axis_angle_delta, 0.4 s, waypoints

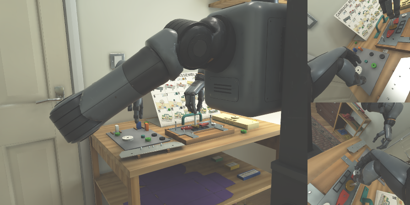R 485 -121 119, -1 0 -100, -17 99 0, 13, tips 16 30 124, 25 61 125, 6 58 124, -13 42 57. L 501 165 124, 1 0 -100, -86 51 -1, 45, tips 16 -16 124, 26 -77 125, 6 -78 125, -13 -40 66. Base. Camera -366 546 356, 87 -46 -18, -47 -88 -4

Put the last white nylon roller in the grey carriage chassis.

right position: -0.9 6.9 -2.7; rotation: 0.01 -0.03 1.00 13.0; gripper: 0.0; thumb: 0.1 1.1 -0.3; index: -0.1 -0.6 -0.2; middle: 0.0 -0.3 -0.1; ring: 0.0 -0.1 0.1
left position: 0.0 0.0 0.0; thumb: 0.0 0.0 0.0; index: 0.0 0.0 0.0; middle: 0.0 0.0 0.0; ring: 0.0 0.0 0.0
base: 0.0 0.0 0.0
